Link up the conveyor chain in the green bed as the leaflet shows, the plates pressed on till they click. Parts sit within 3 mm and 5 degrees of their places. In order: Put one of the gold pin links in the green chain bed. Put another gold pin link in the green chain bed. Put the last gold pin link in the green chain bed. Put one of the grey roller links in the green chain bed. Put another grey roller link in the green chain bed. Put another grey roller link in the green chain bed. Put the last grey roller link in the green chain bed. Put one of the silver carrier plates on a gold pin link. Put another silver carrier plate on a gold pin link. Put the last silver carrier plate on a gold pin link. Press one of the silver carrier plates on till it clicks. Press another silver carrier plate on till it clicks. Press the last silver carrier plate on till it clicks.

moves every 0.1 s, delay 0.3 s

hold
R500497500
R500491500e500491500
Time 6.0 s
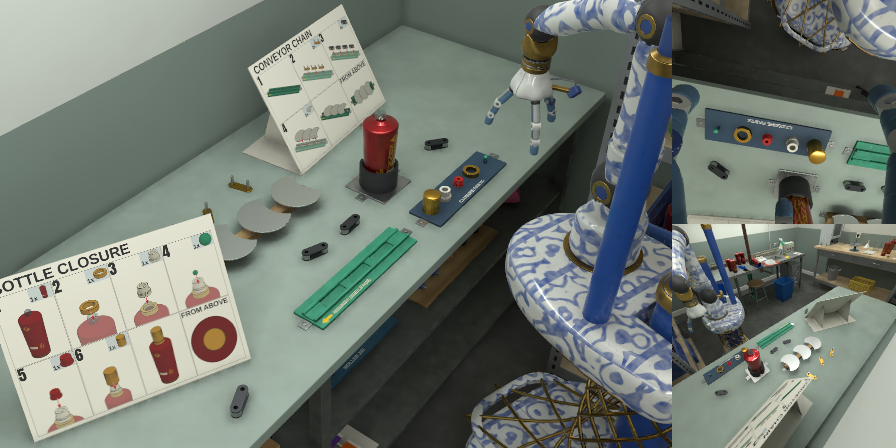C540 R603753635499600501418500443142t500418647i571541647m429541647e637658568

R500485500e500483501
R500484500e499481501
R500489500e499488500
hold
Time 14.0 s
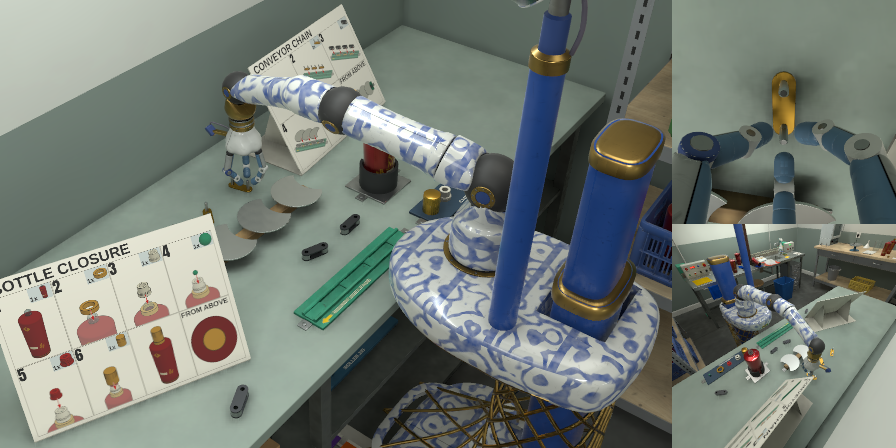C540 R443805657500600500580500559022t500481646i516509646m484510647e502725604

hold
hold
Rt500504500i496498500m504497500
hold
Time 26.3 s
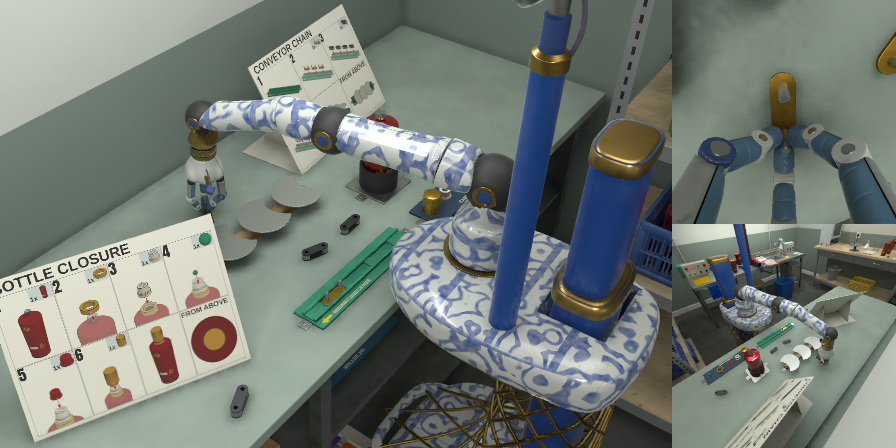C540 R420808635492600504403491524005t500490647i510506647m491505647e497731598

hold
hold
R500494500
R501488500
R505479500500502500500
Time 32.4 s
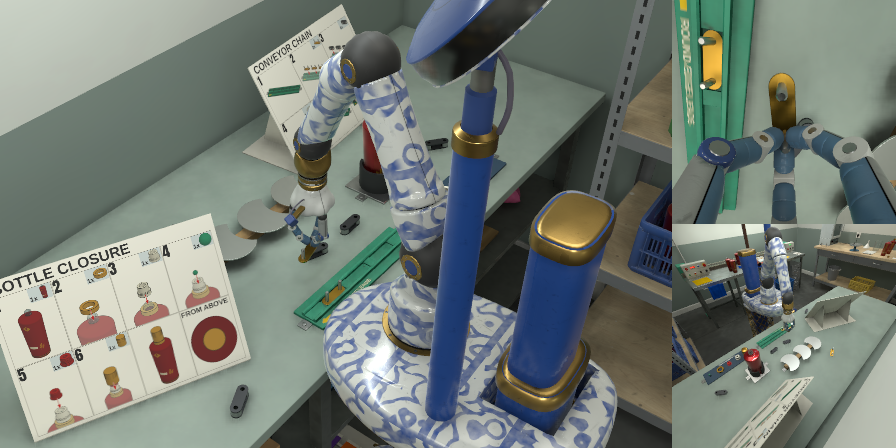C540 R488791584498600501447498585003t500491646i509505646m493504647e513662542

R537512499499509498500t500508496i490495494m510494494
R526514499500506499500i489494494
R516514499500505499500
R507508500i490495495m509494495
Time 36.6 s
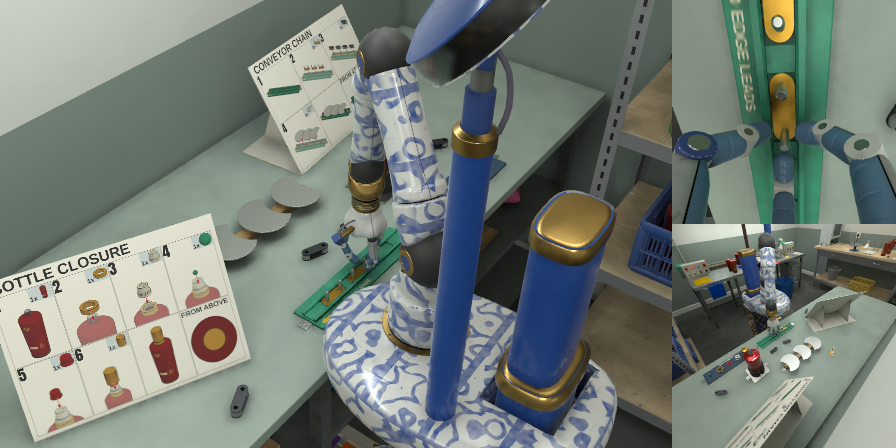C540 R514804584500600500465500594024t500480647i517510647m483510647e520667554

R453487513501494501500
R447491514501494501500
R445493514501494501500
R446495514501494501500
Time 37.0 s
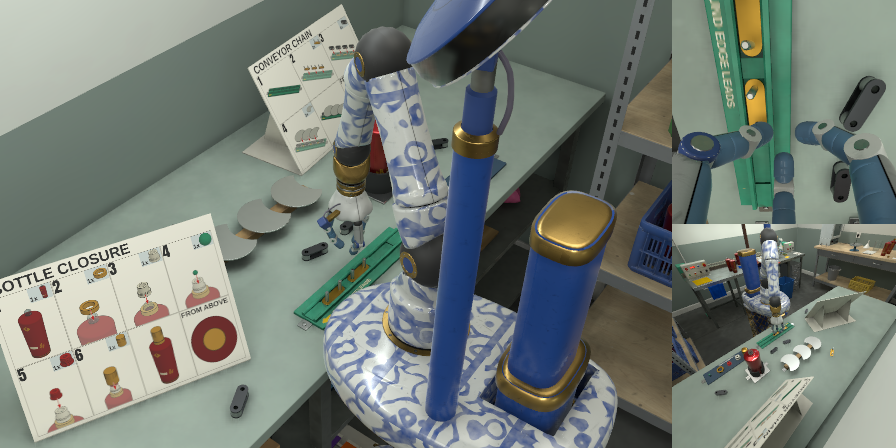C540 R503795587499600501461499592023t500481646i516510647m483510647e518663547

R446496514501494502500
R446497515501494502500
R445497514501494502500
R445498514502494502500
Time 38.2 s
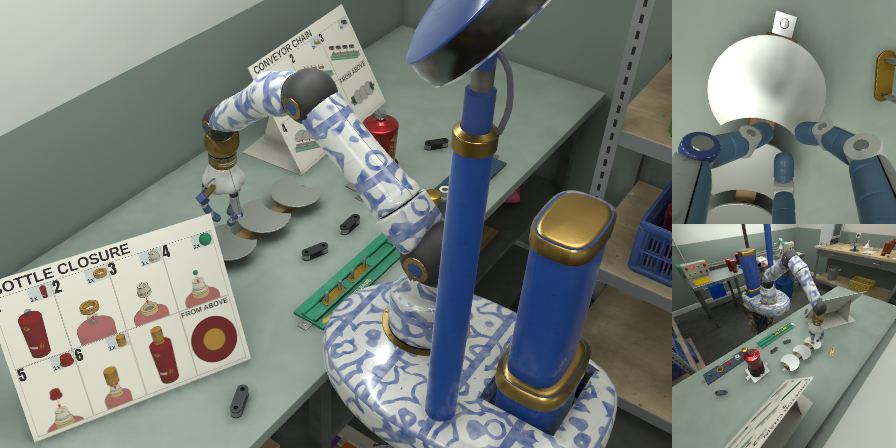C540 R434791605495600504438493578023t500481646i516510647m483510647e488685553

R455508513501495502500
R466510510501496501500
R478511507501497501500
R489507504
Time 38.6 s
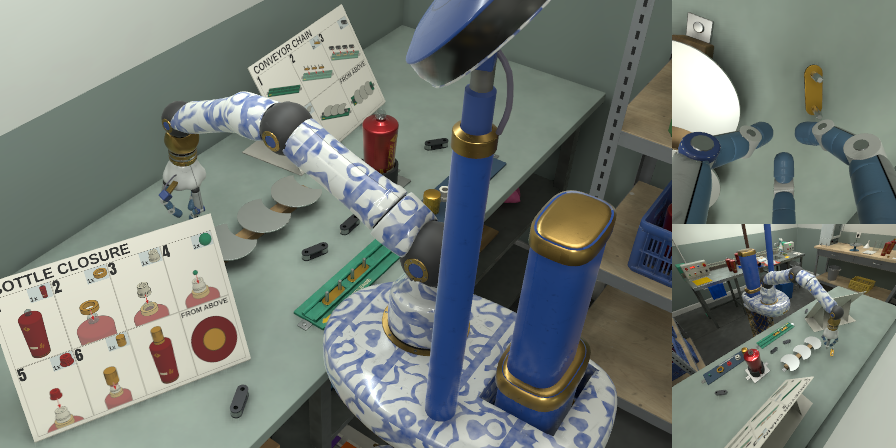C540 R412793611493600505432491573023t500481646i516510647m483510647e478704557

R497503502
R500500501501500501500
hold
hold
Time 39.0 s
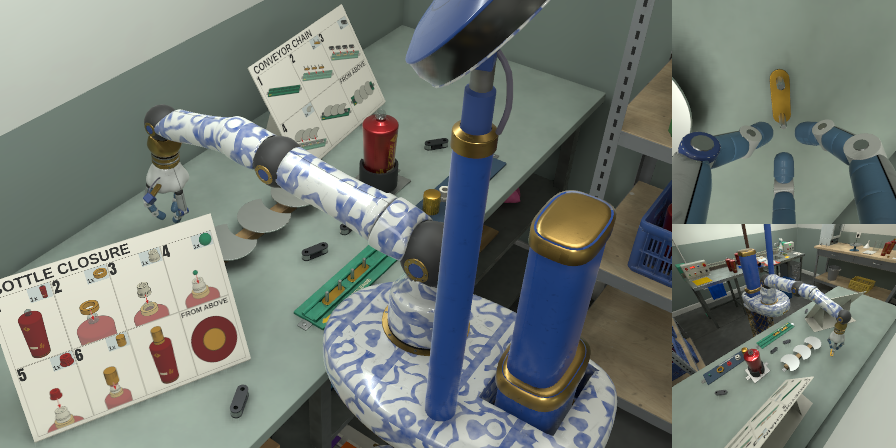C540 R404796613492600506429491570023t500481646i516510647m483510647e473724560

R499507502500498500500
R499515504501496501500
R500523504501496501500
R500523502501497501500
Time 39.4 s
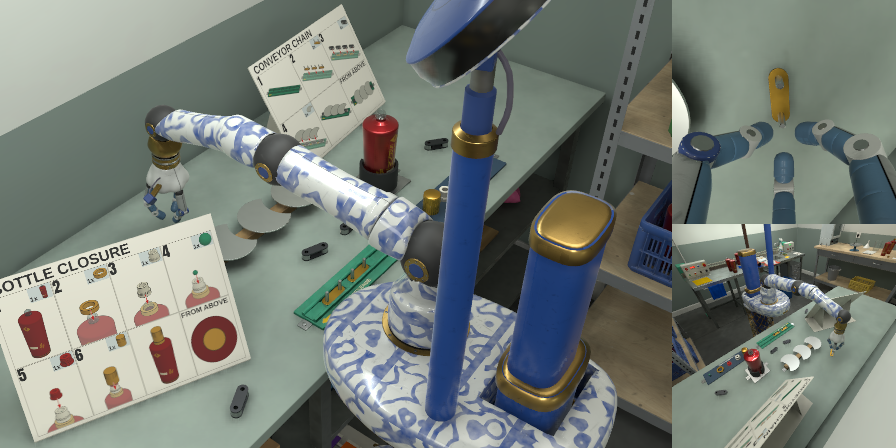C540 R404796613492599506429490570023t500481646i516510647m483510647e473722560

R500519501501498500500
R500511501
R500505500
hold
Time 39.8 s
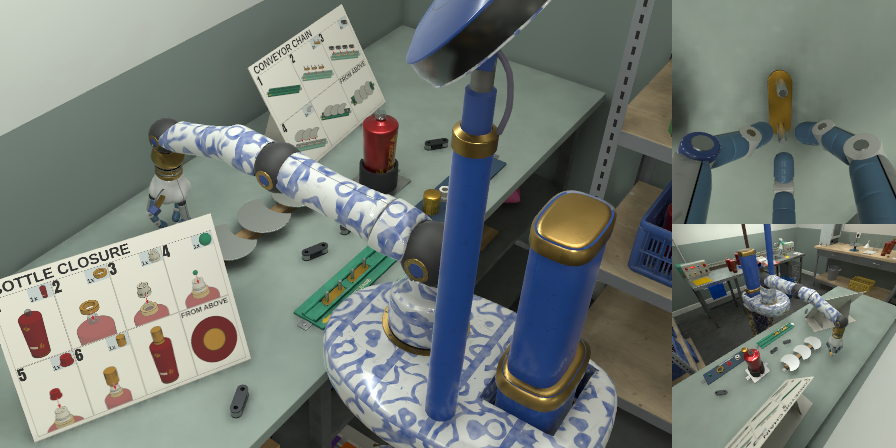C540 R404805614491599507426488566022t500481646i516510647m483510647e473728561

hold
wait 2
Rt500502500i497498500m503499500
Rt500505500i495497500m504498500
Rm504497500
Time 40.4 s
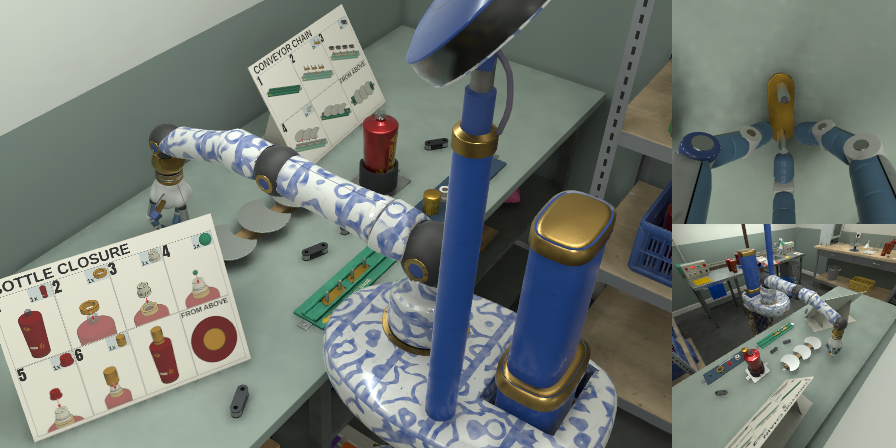C540 R404808614491599508426488566022t500481646i516510647m483510647e473730561

Rt500505500i495497500m505497500
Rt500505500i495497500m505497500
Rt500505500i495497500m505497500
Rt500505500i495497500m505497500
Rt500501500i498499499m501499499
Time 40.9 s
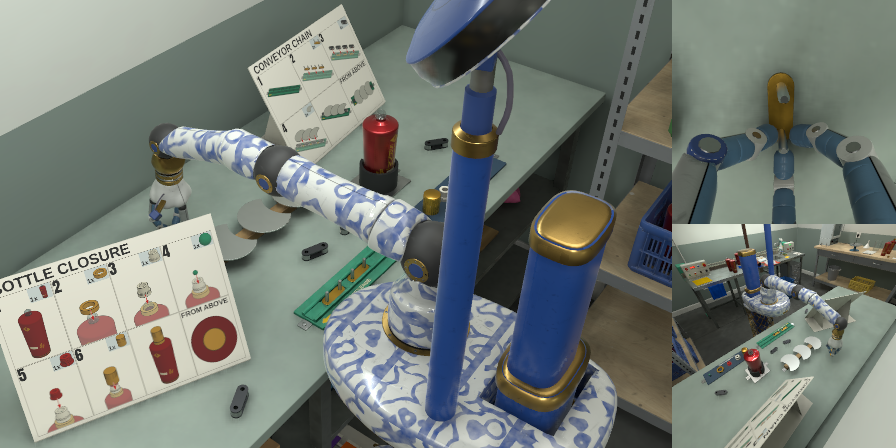C540 R404808614491599508426488566012t500486646i512507647m487507647e473730561

Rt500503498i494496496m505497497
Rt500507496i490494493m509495494
Rt500509495i488493492m512493493
hold
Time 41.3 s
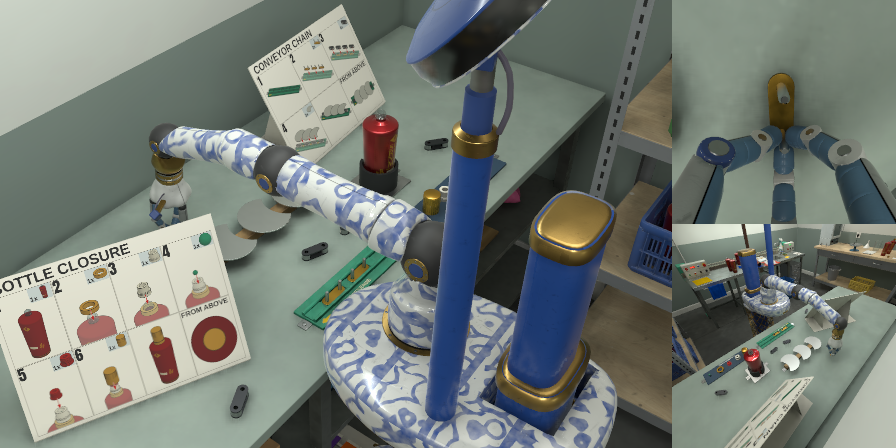C540 R404807614491599508426488566005t500489647i509505648m491505648e473729560

hold
R500494500i490494494
R501488500
R508481501
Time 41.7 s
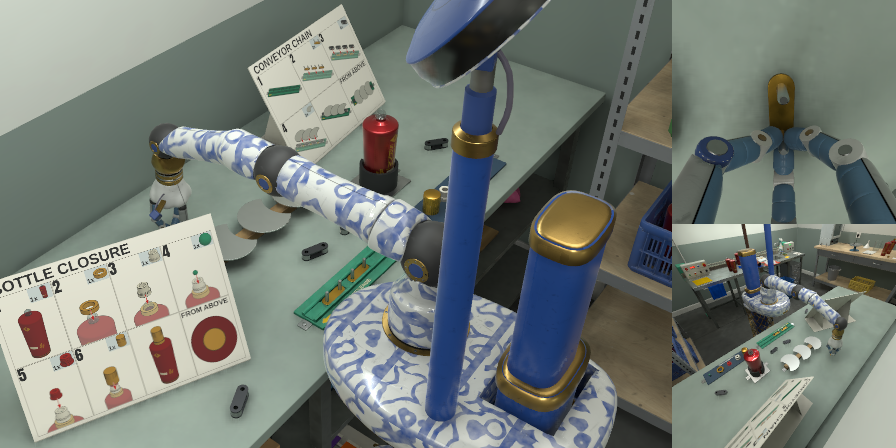C540 R404808614491599508426488566003t500490646i507505646m491505646e473730561

R517475501
R531470500
R544471498
R553475495
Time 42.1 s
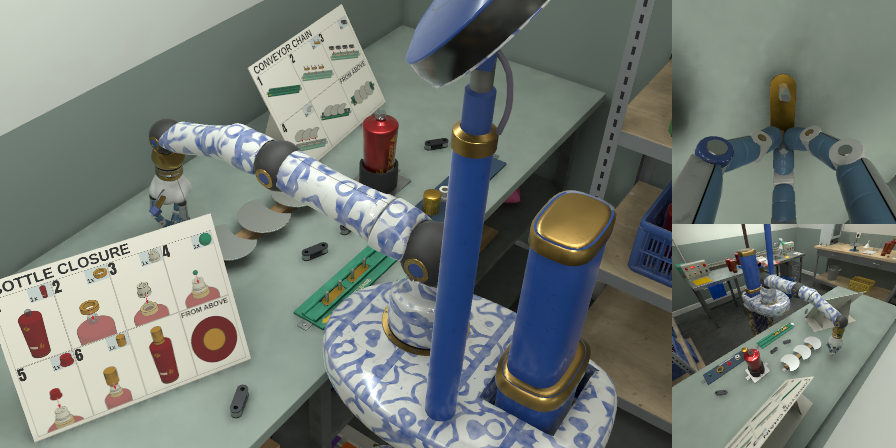C540 R405804615491599508426488566003t500490646i507505647m492505646e473724560

R556481493
R557486492499500499500
R557490491
R557493491498502499500
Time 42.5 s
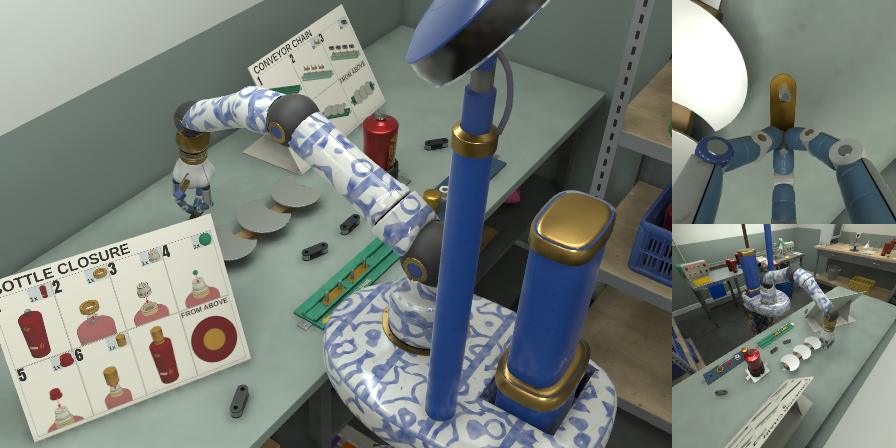C540 R421792614490599508426487566003t500490646i507505647m492505646e482697558

R557496490498505498500
R557499490497507498500
R557501490497508498500
R557503491497509498500
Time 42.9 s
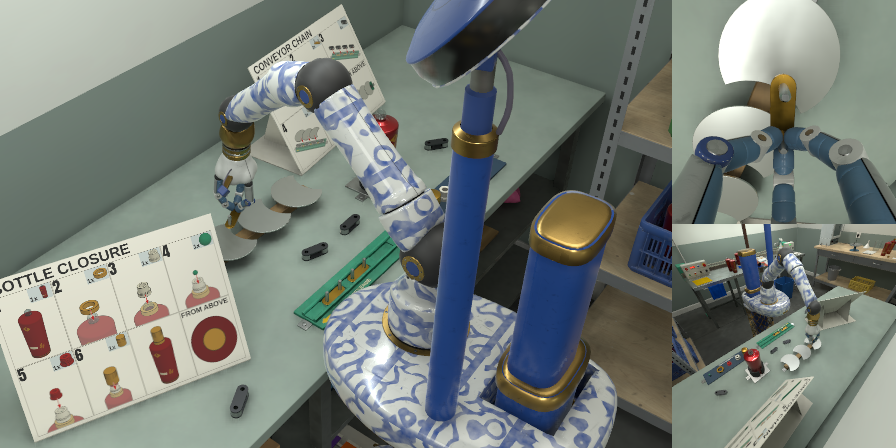C540 R445788610490599508426487567003t500490646i507505647m492505646e496680555

R557504491497509497500
R557505491497509497500
R556507492497509498500
R556508493497509498500
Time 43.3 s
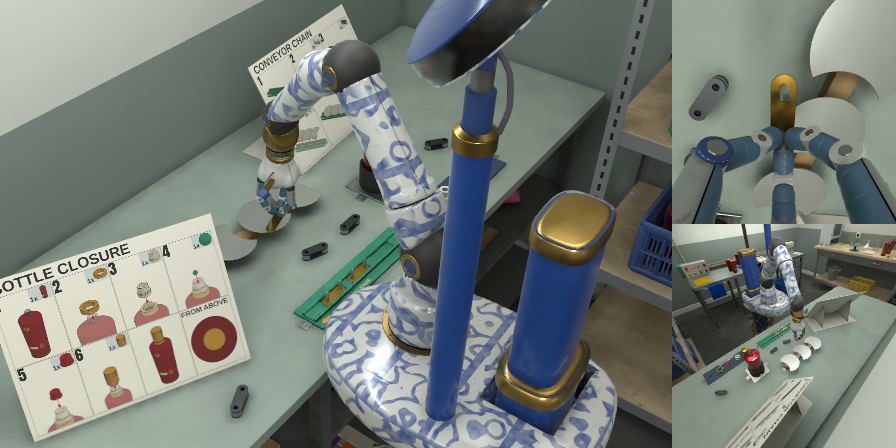C540 R469788606492600506434490575003t500490646i507505647m492504646e507671552

R557509494498509498500
R556510495498509498500t500509495i491493494m510494494
R554511497498509498500
R551512500498508497500
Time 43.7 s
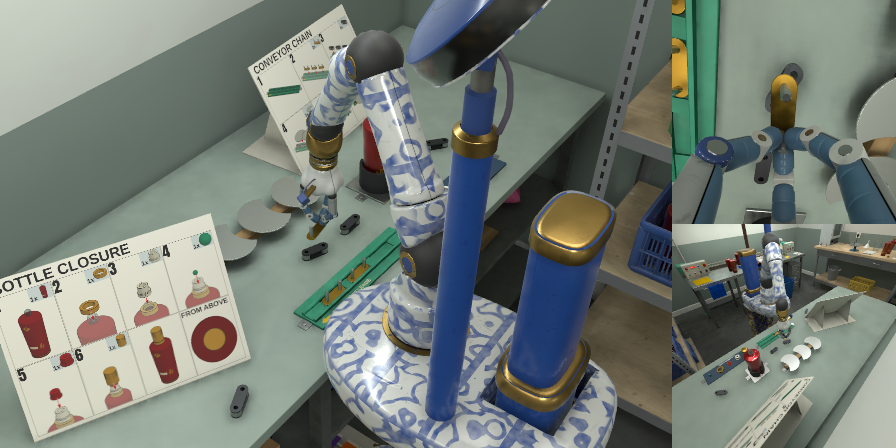C540 R493791603495600503444495583003t500490646i507505647m492504646e516667552

R546511502498507497500
R535509504499506498500
R525507504499504499500
R514504502
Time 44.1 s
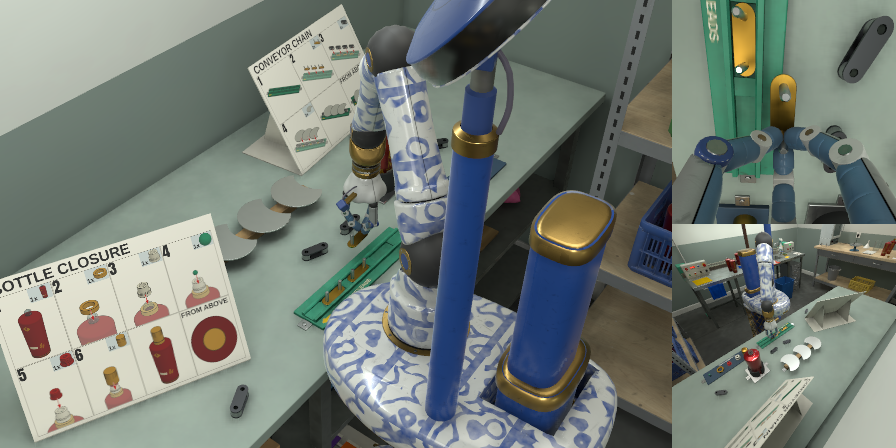C540 R516796601498600501455498589003t500490646i507504647m492504646e524666555

hold
hold
hold
R500504500502499502500
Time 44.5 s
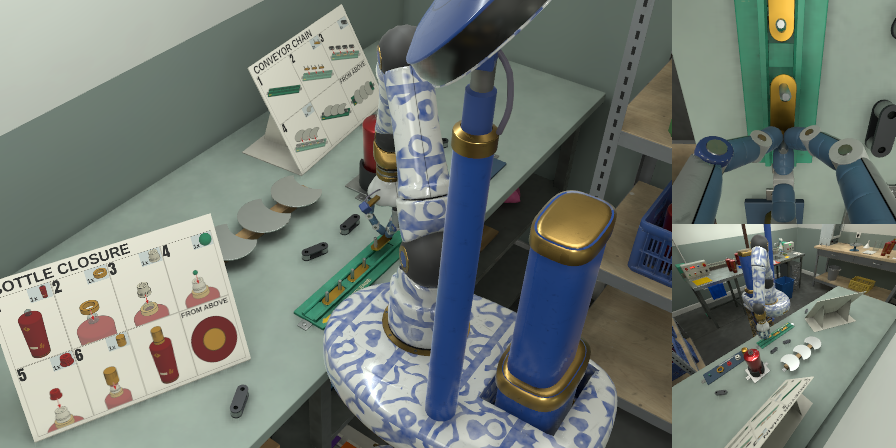C540 R527799603500600500460500592003t500490646i507504647m492504646e528668559

R501508500503497503500
R502508499
R501506500501499501500
R499507500
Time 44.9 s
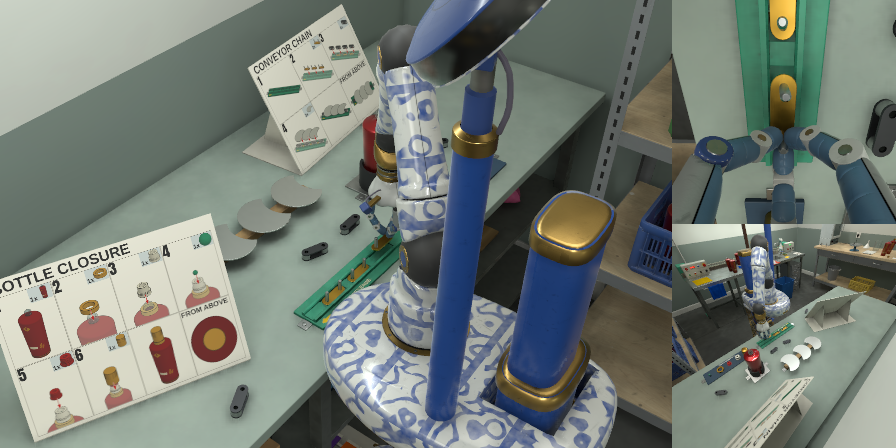C540 R527800603499600501460499592003t500490646i507504647m492504646e529668559

R500508500
R500507500
R500504500
R499502499
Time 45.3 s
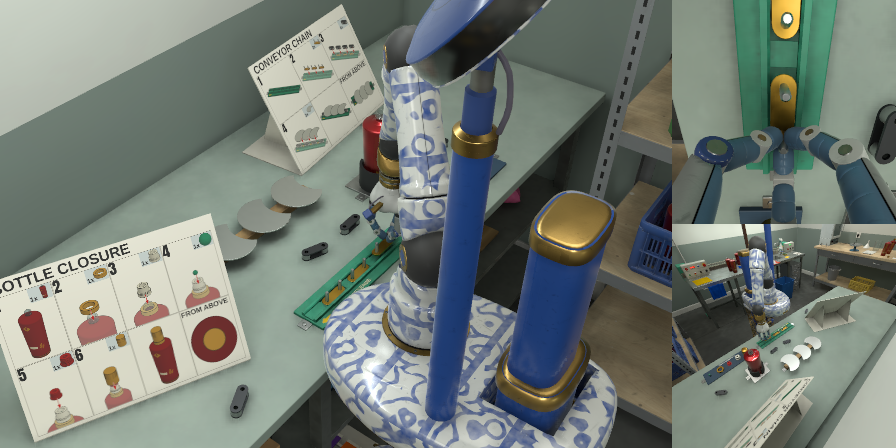C540 R528803603497600503458496591003t500490646i507504647m492504646e531669561

R499501498
R498501498
R498501497
R499502498
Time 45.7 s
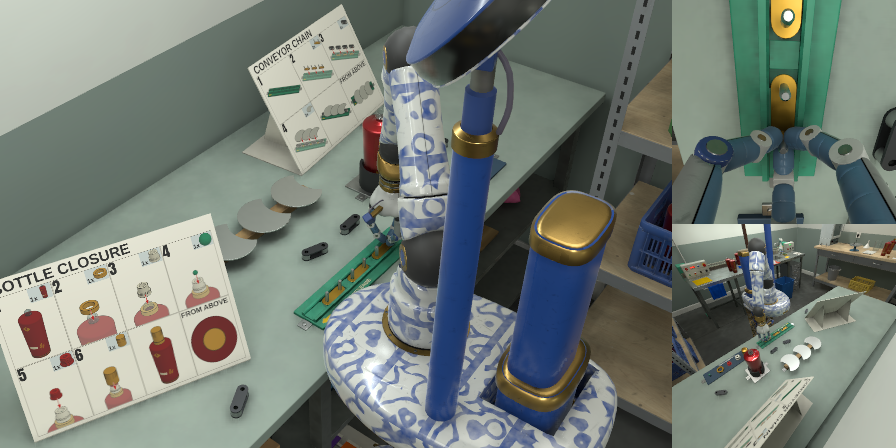C540 R528805603497600503458496591003t500490646i508504647m492504646e531671563

R500503500
R500503500
hold
hold
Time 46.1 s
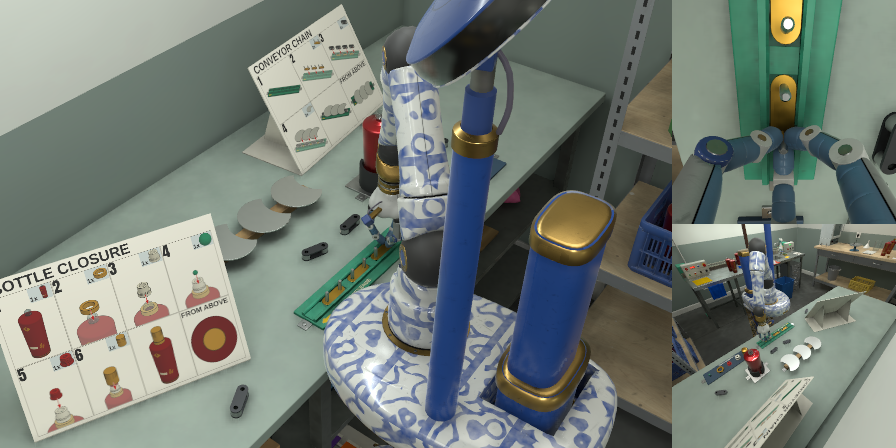C540 R527806602497600503458496591003t500490646i507504646m491505646e530671563

Rt500504498i496496497m505497497
Rt500499500i499500500m501500500
Ri501500500m499500500
Rt500498500i501501500m499501500
Rt500498500i502501500m498501500
Rt500497500i503501500m498501500
Rt500491500i509505500m492505500
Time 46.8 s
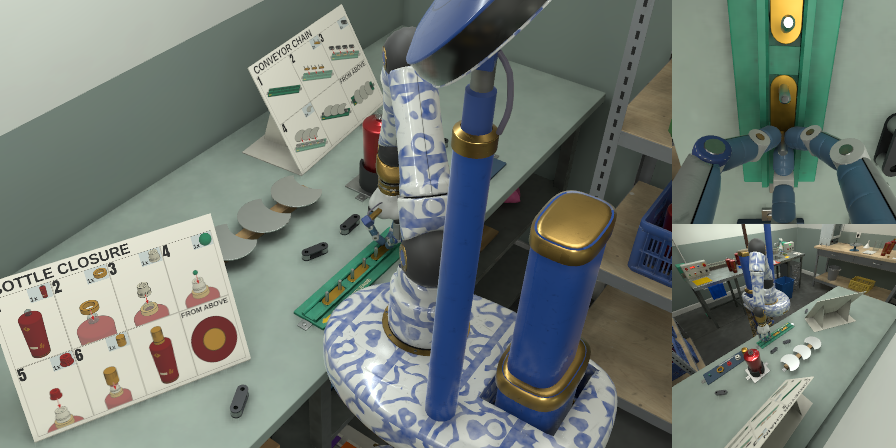C540 R527806602497600503458496591006t500488646i508505647m490505647e530671563

Rt500483500i514508500m488507500
Rt500475500i520512500m485509500
Rt500476500i514508500
Rt500485500i507504500
Rt500501501
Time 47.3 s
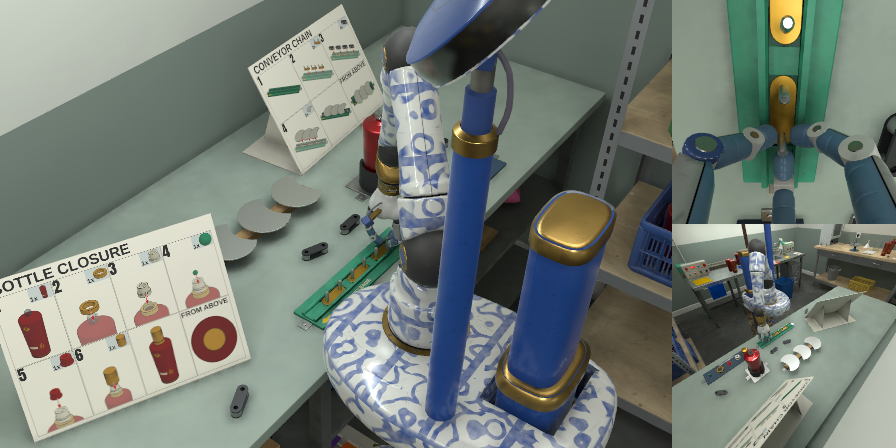C540 R527806602497600503458496591021t500482645i515509646m484509647e530671563

Rt500507501
Rt500508501
hold
hold
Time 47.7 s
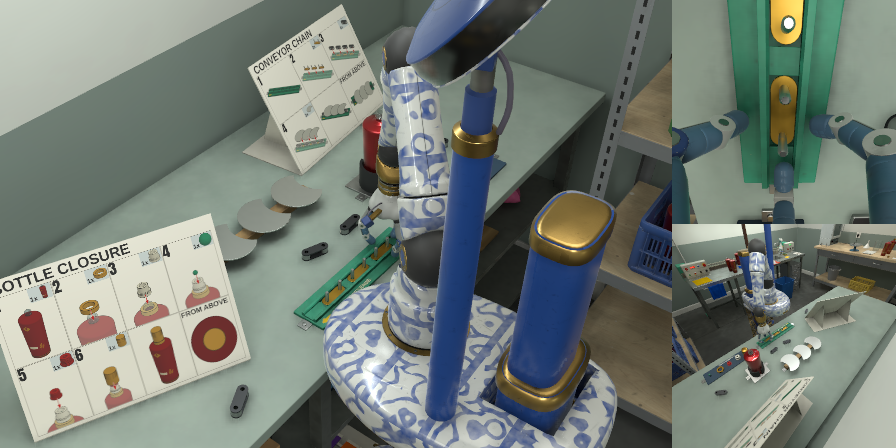C540 R527807602497600503458496591053t500460646i528516646m473516647e530671564

R500496500
R500489500
R500481501
R499472503500502500500
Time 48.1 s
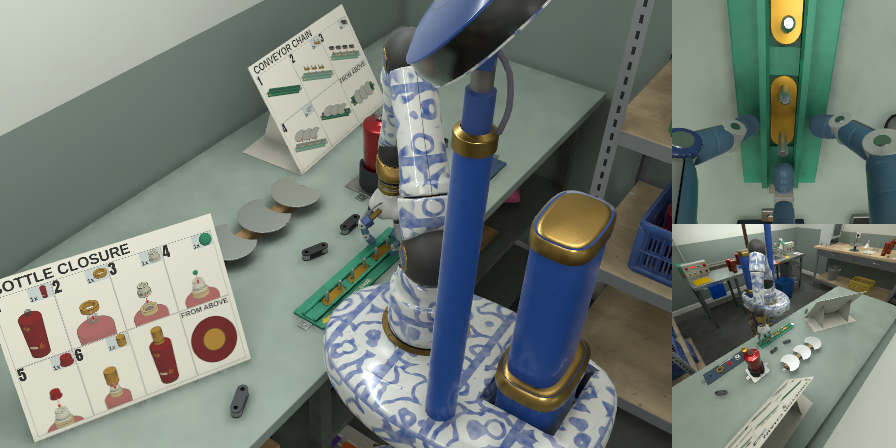C540 R527807602497600503458496591048t500468647i528516646m473516647e530671564

R497467511499505499500
R493467523498506498500
R490473532498507498500
R489480536498507498500
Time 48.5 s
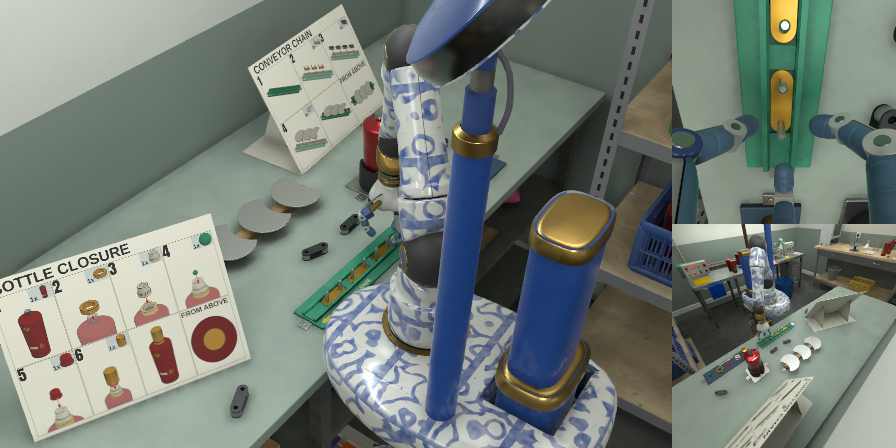C540 R527799602497600503459496591048t500468647i528516646m473516647e530667558

R491489531499506499500
R493497524500505499500
R496501515
R498501507500501500500
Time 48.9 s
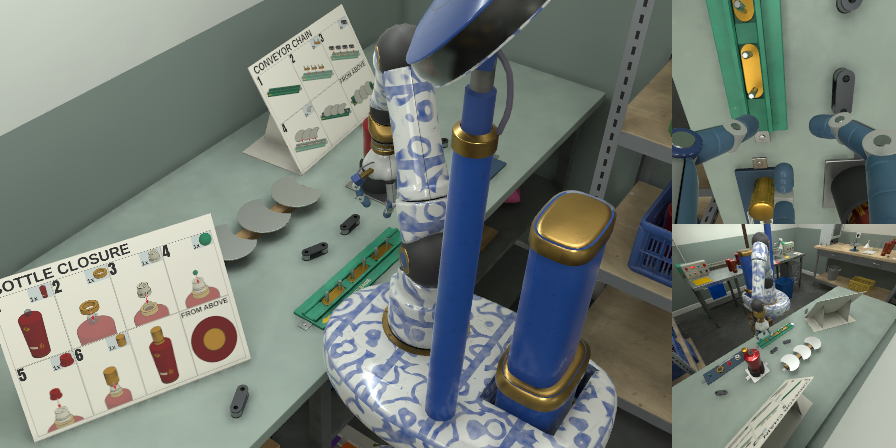C540 R523787614499600500468499595048t500468647i528516646m473516647e527667556

hold
hold
hold
B500499500
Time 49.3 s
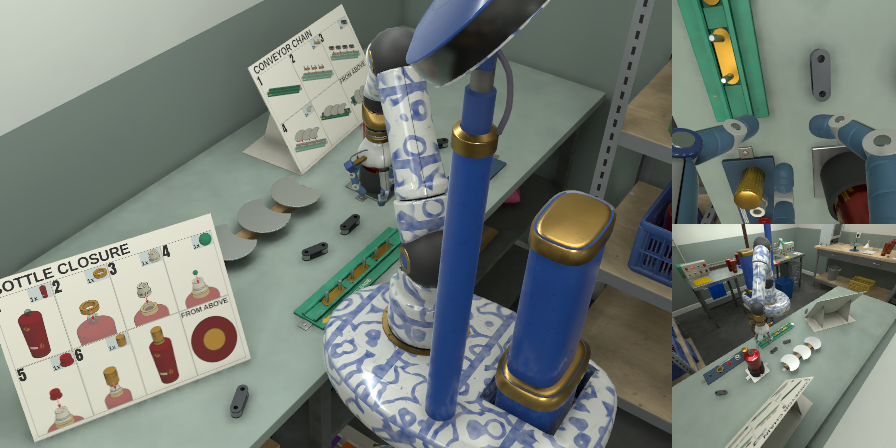C540 R521787621500600500472500596048t500468647i528516646m473516647e525670560

B498494500
R500500500 B496486500
B494478500
B492472500
B491466500
